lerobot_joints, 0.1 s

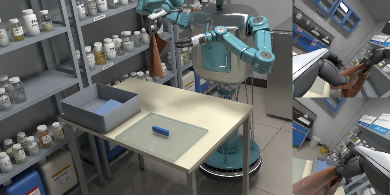R joints 129 31 -86 111 68 -115 101, 499 -166 448, 28 -12 -95, 79 -53 31, 0, tips 16 43 122, 20 55 125, 4 52 124. L joints 75 31 -66 142 11 -74 150, 433 -42 396, 28 -95 -14, -96 -28 0, 35, tips 15 -22 124, 21 -72 126, 4 -72 126. Torso joints 300. Base. Camera 1858 994 953, -66 -61 -44, -63 76 -12
{"right_j1.pos": 129.0, "right_j2.pos": 30.6, "right_j3.pos": -85.5, "right_j4.pos": 111.0, "right_j5.pos": 67.8, "right_j6.pos": -114.9, "right_j7.pos": 100.9, "right_grip.pos": 0, "right_thumb_x.pos": 15.5, "right_thumb_y.pos": 43.3, "right_thumb_z.pos": 122.4, "right_index_x.pos": 20.1, "right_index_y.pos": 54.8, "right_index_z.pos": 125.0, "right_middle_x.pos": 3.7, "right_middle_y.pos": 52.5, "right_middle_z.pos": 123.6, "left_j1.pos": 75.2, "left_j2.pos": 30.7, "left_j3.pos": -66.3, "left_j4.pos": 141.7, "left_j5.pos": 10.8, "left_j6.pos": -74.2, "left_j7.pos": 149.9, "left_grip.pos": 37, "left_thumb_x.pos": 15.0, "left_thumb_y.pos": -22.0, "left_thumb_z.pos": 124.5, "left_index_x.pos": 20.9, "left_index_y.pos": -72.2, "left_index_z.pos": 125.8, "left_middle_x.pos": 4.1, "left_middle_y.pos": -72.0, "left_middle_z.pos": 125.7, "t1.pos": 300.2, "forward.pos": 0.0, "left.pos": 0.0, "turn_left.pos": 0.0}

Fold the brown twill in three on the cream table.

{"right_j1.pos": 129.0, "right_j2.pos": 30.5, "right_j3.pos": -85.5, "right_j4.pos": 111.0, "right_j5.pos": 67.8, "right_j6.pos": -114.9, "right_j7.pos": 100.9, "right_grip.pos": 0, "right_thumb_x.pos": 18.7, "right_thumb_y.pos": 65.9, "right_thumb_z.pos": 111.0, "right_index_x.pos": 19.6, "right_index_y.pos": 36.5, "right_index_z.pos": 116.6, "right_middle_x.pos": 4.4, "right_middle_y.pos": 46.2, "right_middle_z.pos": 120.2, "left_j1.pos": 75.3, "left_j2.pos": 28.8, "left_j3.pos": -66.7, "left_j4.pos": 140.1, "left_j5.pos": 10.3, "left_j6.pos": -74.4, "left_j7.pos": 149.6, "left_grip.pos": 36, "left_thumb_x.pos": 15.3, "left_thumb_y.pos": -22.4, "left_thumb_z.pos": 124.5, "left_index_x.pos": 21.0, "left_index_y.pos": -71.2, "left_index_z.pos": 125.8, "left_middle_x.pos": 4.1, "left_middle_y.pos": -71.6, "left_middle_z.pos": 125.6, "t1.pos": 300.2, "forward.pos": 0.0, "left.pos": 0.2, "turn_left.pos": 0.0}
